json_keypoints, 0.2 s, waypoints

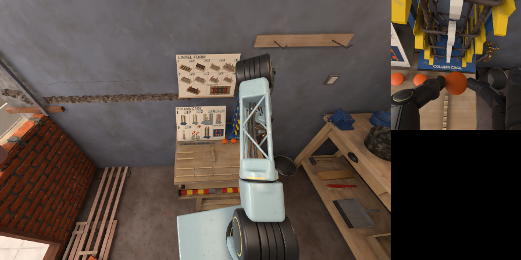R 749 -368 192, 52 -15 -84, -12 -99 10, 36, tips 0 -30 175, 30 107 171, 0 29 177, -30 94 176. Base. Camera 19 191 1079, 67 -11 -74, -16 -99 0
{"arm": {"points": [686.8, -349.2, 293.0, 752.4, -340.0, 189.2, 745.5, -395.3, 195.0], "thumb": [0.0, -30.4, 174.9], "index": [30.3, 106.7, 171.2], "middle": [0.0, 29.0, 177.4], "ring": [-30.3, 94.2, 176.0]}, "base": [0.0, 0.0, 0.000]}

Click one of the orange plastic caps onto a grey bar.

{"arm": {"points": [693.2, -308.5, 343.1, 751.8, -321.7, 237.2, 742.7, -361.0, 245.0], "thumb": [0.0, 1.6, 161.2], "index": [30.3, 108.1, 170.5], "middle": [0.0, -19.6, 152.3], "ring": [-30.3, 94.0, 176.0]}, "base": [-0.1, 0.0, 0.000]}
